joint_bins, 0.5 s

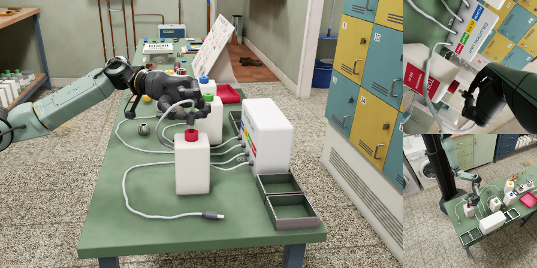R joints 4 7 107 -67 -61 -30, 595 -261 198, -9 -99 -12, 100 -9 -3, 5, tips 22 39 129, 25 70 131, 8 55 76, -14 52 67. Torso joints 647. Camera 293 -928 516, 39 81 -45, 90 -44 0

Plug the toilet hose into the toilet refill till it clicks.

129 130 125 131 125 126 0 129 132 126 129 124 126 128 128 128 128 128 128 128
